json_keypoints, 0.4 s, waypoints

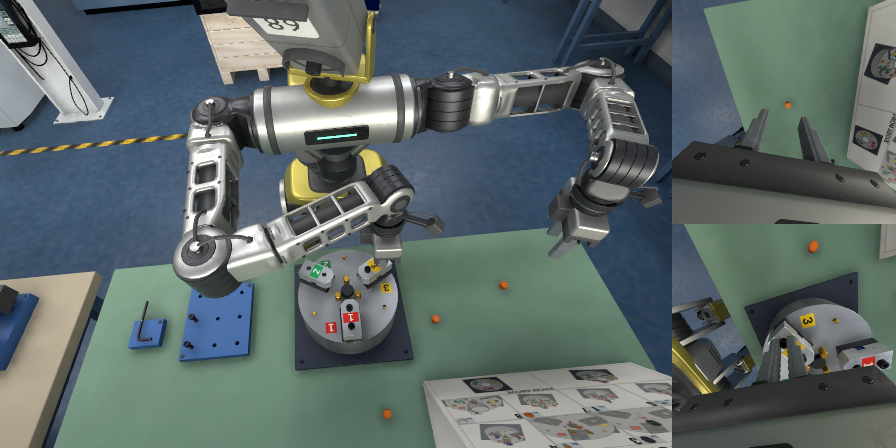R 265 68 147, 0 0 -100, 100 -7 0, 11. L 289 400 181, 0 0 -100, 93 -36 0, 42. Base. Camera 610 -21 757, -59 0 -81, 9 99 -6
{"right": {"points": [265.1, 68.4, 267.4, 249.8, 68.9, 147.4, 280.5, 66.8, 147.4]}, "left": {"points": [289.5, 399.7, 301.3, 318.0, 388.8, 181.2, 260.5, 411.2, 181.4]}, "base": [0.0, 0.0, 0.000]}

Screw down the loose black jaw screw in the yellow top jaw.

{"right": {"points": [265.3, 68.4, 267.4, 259.1, 76.0, 147.4, 271.2, 59.7, 147.4]}, "left": {"points": [289.4, 399.9, 301.2, 317.9, 388.8, 181.1, 260.3, 411.4, 181.3]}, "base": [-0.2, 0.0, 0.000]}
